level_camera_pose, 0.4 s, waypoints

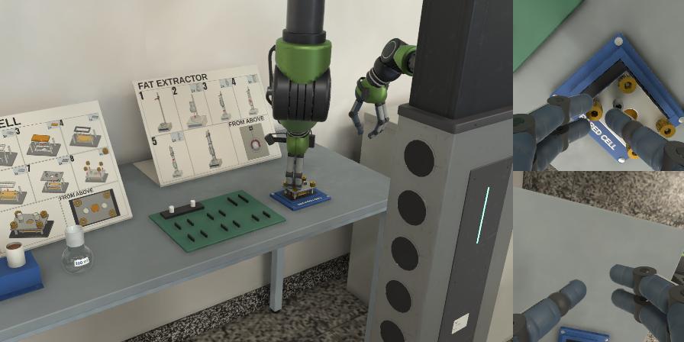R 328 539 1529, 0 100 0, 80 0 -59, 20, tips 0 -19 146, 12 18 146, -12 18 146. L 118 623 1353, 0 100 -1, 21 1 98, 11, tips 0 14 146, 12 -13 147, -12 -14 147. Base. Camera 681, 1 40 92, 100 -2 0
R582635632500600500580500441020t500500500i500500500m500500500 L530656588500600499521501598011t500500500i500500500m500500500 B500500500

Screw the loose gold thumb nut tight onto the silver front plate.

R582635632501600500580500441020i500501500 L529657588499600500520500598001t500498500i500508500m500508500
